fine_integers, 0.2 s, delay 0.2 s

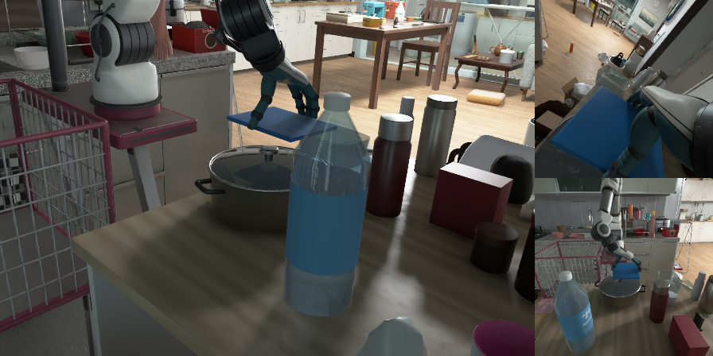R 337 -557 173, 2 3 -100, 100 -3 2, 96, tips 16 -28 115, 21 117 118, 4 117 119, -13 117 116. Camera -367 -1180 452, 68 62 -39, 69 -72 4
33673,-55718,17299,-22461,-21835,-494,9600,1558,-2781,11452,2110,11660,11826,408,11678,11946,-1255,11654,11593

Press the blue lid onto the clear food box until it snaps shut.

43766,-53123,17390,-22544,-21727,-506,9600,1341,-2582,11536,2029,10879,12121,479,11148,12028,-1218,11293,11727
